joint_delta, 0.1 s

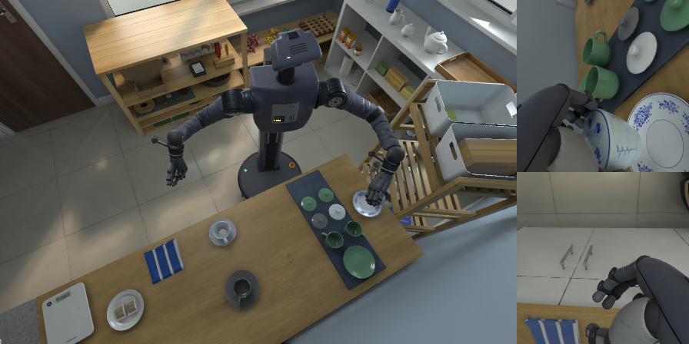R joints -29 33 61 131 -128 95 6, 323 -565 150, 88 -34 -33, -30 12 -95, 24, tips 15 27 124, 23 67 125, 6 66 125, -10 40 66, -22 39 60. L joints -2 56 11 112 75 -62 -56, 502 388 104, 43 17 -89, -50 86 -8, 65, tips 16 -8 124, 21 -87 126, 4 -90 125, -12 -89 122, -27 -84 109. Torso joints 718. Base. Camera 849 -231 1201, -45 7 -89, 13 99 1

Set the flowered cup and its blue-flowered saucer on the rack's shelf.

R554555404474446497583501t500501500m500500500r500500500l500500500 L506509506506506492510485t499478497i499513499m500507499r500503500 B500500500
